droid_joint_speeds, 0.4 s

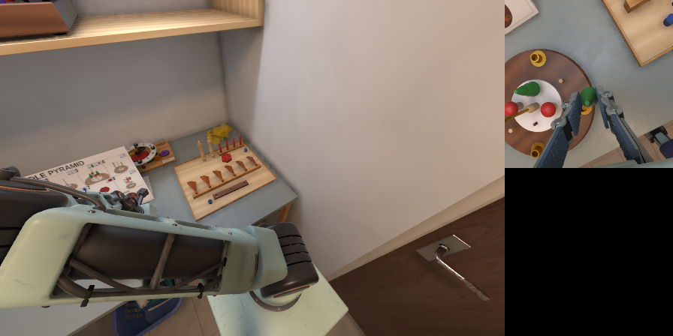R joints -71 46 -37 114 36 22 27, 434 270 122, 25 -6 -97, -27 -96 -1, 26. Torso joints 434. Base. Camera -13 93 788, 56 -35 -74, -53 -85 0

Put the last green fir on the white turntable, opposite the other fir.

[-0.33, 0.34, -0.15, -0.62, -0.08, 0.46, 0.55, 0.84, 0.000, 0.000, 0.000, 0.000]
